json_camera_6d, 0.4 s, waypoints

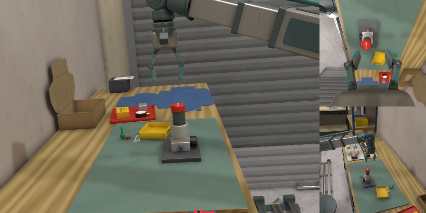R 22 -87 1033, 7 96 26, -100 8 0, 66. Camera 447, -8 -96 -26
{"arm": {"position": [0.022, -0.087, 1.033], "rotation": [0.019, 0.260, -0.965, -0.997, 0.077, 0.001], "gripper": 0.066}}

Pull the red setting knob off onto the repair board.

{"arm": {"position": [0.053, -0.035, 1.060], "rotation": [-0.471, 0.271, -0.839, -0.879, -0.059, 0.474], "gripper": 0.066}}
